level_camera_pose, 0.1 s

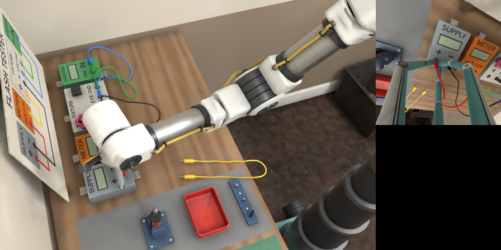R -134 908 438, 0 99 11, -18 -11 98, 5, tips 0 -16 198, 4 3 197, -4 3 197. Base. Camera 981, 4 84 55, 100 -5 0
R466727360500599511482489598005t500500500i500500500m500500500 B500500500

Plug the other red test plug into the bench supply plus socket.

R466728360500599511482489598006t500513496i484492492m516490492
